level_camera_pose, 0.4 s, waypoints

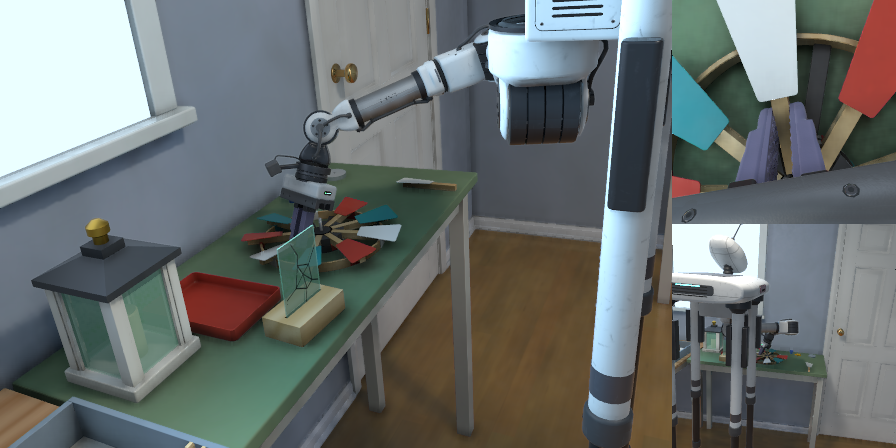R -132 535 1147, -31 91 -27, -66 0 75, 11. Base. Camera 565, -4 40 91, 99 11 0
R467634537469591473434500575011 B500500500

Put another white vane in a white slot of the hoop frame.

R467634537469591473434500575024
